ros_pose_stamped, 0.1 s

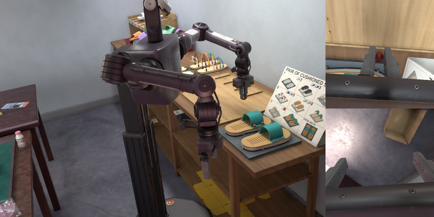R 388 -475 266, 0 0 -100, 0 100 0, 110. L 376 425 115, 0 1 -100, 77 64 1, 13. Base. Camera 644 -1427 953, -35 84 -42, 94 33 -13
right_pose: {position: {x: 0.3885, y: -0.4753, z: 0.2657}, orientation: {x: 0.000, y: -1.000, z: 0.000, w: 0.001}}
right_gripper: {position: 0.1100}
left_pose: {position: {x: 0.3757, y: 0.4247, z: 0.1154}, orientation: {x: -0.425, y: -0.905, z: -0.003, w: 0.000}}
left_gripper: {position: 0.0128}
base: {forward: 0.0000, left: 0.0000, turn_left: 0.000}

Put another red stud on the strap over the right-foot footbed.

right_pose: {position: {x: 0.3885, y: -0.4753, z: 0.2657}, orientation: {x: 0.000, y: -1.000, z: -0.001, w: 0.002}}
left_pose: {position: {x: 0.4053, y: 0.3654, z: 0.1258}, orientation: {x: -0.425, y: -0.905, z: 0.000, w: 0.001}}
left_gripper: {position: 0.0079}
base: {forward: 0.0001, left: 0.0000, turn_left: 0.000}
